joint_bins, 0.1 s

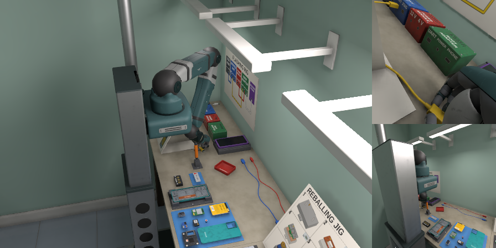R joints -43 84 131 -73 20, 258 220 -4, -10 19 -98, 89 46 0, 5, tips 17 31 106, 19 58 107, 6 43 72. Torso joints 826. Base. Camera -139 -1260 1095, 18 83 -52, 97 -23 -3

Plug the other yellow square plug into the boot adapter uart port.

128 128 128 128 128 0 128 128 128 128 128 128 128 128 127 128 128 128 128
